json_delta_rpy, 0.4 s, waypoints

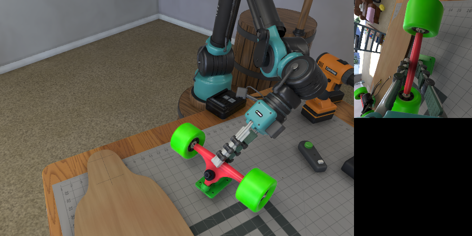R 679 345 113, 65 -27 -71, -73 3 -68, 19. Camera 1070 570 598, -56 -54 -63, -70 72 1

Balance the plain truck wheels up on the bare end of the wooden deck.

{"arm": {"position": {"x": 34.4, "y": -56.2, "z": 27.1}, "rotation": {"roll": -0.1, "pitch": -0.7, "yaw": 15.1}, "grip": 0.00}}
